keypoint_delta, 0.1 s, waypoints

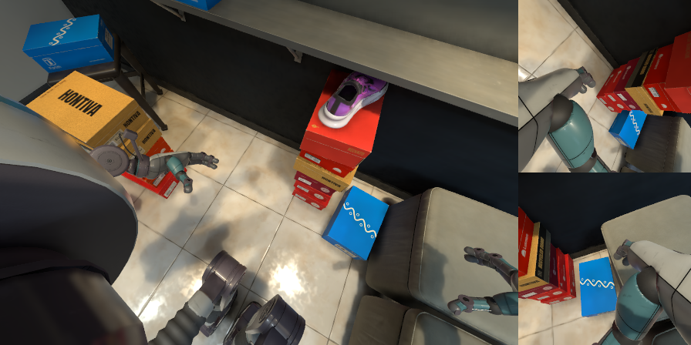R 474 525 -30, -58 75 32, 77 37 52, 119, tips 22 -44 130, 30 160 131, 6 160 132. L -158 545 239, 89 24 -39, -14 -67 -73, 119, tips 21 44 130, 30 -159 131, 6 -160 132. Base. Head 37 65. Camera 1071, 0 91 42, 100 0 0

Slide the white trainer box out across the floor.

R501501500499499500498499501t500500500i500500500m500499500 L500501500501497500501499499m500500500 B503508504
